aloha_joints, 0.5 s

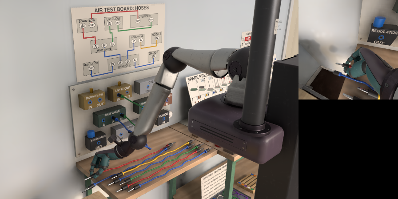R joints 8 98 29 81 -29 -32 20, 550 259 875, -2 62 -79, 100 4 0, 2, tips 15 34 124, 17 58 125, 6 45 63, -10 42 57, -22 41 52. Torso joints 966. Base. Camera -405 790 1604, 71 -61 -35, -66 -75 0
[0.146, 1.702, 0.508, 1.422, -0.505, -0.554, 0.344, 0.03, 0.015, 0.034, 0.124, 0.017, 0.058, 0.125, 0.006, 0.045, 0.063, -0.010, 0.042, 0.057, -0.022, 0.041, 0.052, 0.966, 0.000, 0.000, 0.000]

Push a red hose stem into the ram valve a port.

[0.148, 1.664, 0.506, 1.466, -0.481, -0.561, 0.335, 0.01, 0.017, 0.052, 0.117, 0.019, 0.041, 0.119, 0.006, 0.045, 0.063, -0.010, 0.042, 0.057, -0.021, 0.041, 0.052, 0.966, 0.000, 0.000, 0.000]
